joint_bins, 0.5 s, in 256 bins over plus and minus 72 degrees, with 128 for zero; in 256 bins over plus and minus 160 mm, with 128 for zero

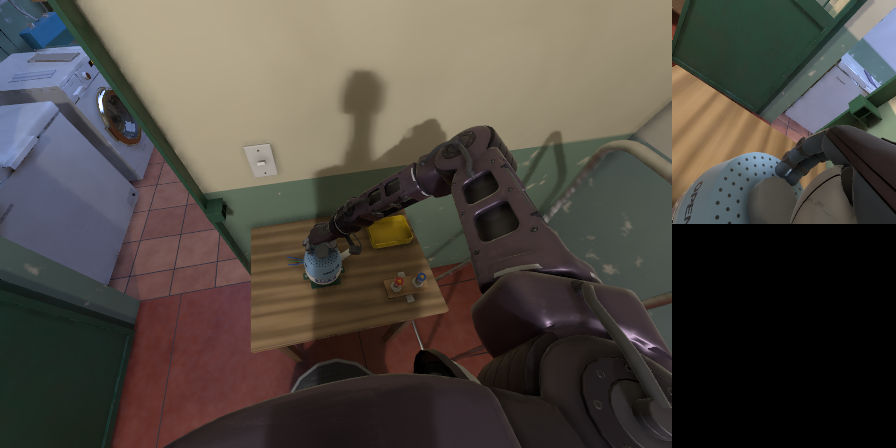R joints 84 26 -138 86 -26 7 104, 461 -53 162, 0 0 -100, 27 96 0, 48, tips 12 9 104, 20 69 105, 5 69 105, -8 34 55, -18 33 48. Torso joints 927. Base. Head -13 56. Camera 121 -19 797, 55 -12 -82, -22 -98 0

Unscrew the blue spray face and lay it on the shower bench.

110 129 154 151 198 29 131 150 128 128 128 128 128 128 128 128 128 128 128 128 128 128 129 129 128 128 128 128 128
